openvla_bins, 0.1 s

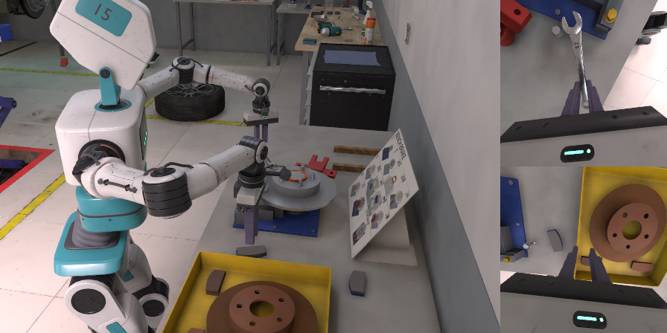R 4 187 1263, -1 88 47, -23 46 -86, 28. L 42 -68 1878, 0 88 47, -95 14 -26, 16. Base. Camera 909, 0 -88 -47

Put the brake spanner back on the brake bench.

128 128 128 128 128 128 57 127 130 128 128 101 114 1 128 128 128
